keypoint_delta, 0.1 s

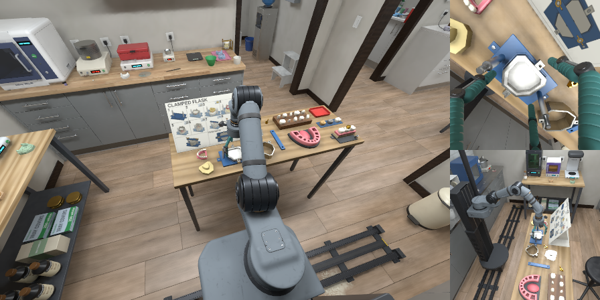R 60 763 673, 0 100 0, -27 0 96, 125. Base. Camera 819, 0 75 66, 100 0 0

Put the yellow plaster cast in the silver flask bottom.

R500474499500499500500501500 B500500500
